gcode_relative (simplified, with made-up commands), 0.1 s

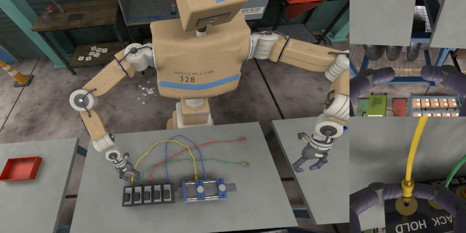R 461 -404 31, 43 20 -88, -1 98 21, 7, tips 0 -12 129, 0 11 130. L 519 381 257, 44 5 -90, -11 99 0, 29, tips 0 23 130, 0 -22 131. Base. Camera 621 -125 963, -51 -2 -86, 7 100 -6

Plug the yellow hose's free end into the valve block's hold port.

T1 G91 G1 X2.7 Y0.1 Z0.2 A0.0 B0.0 C0.0 S0.0
T2 G91 G1 X0.0 Y0.0 Z0.0 A0.0 B0.0 C0.0 S28.7
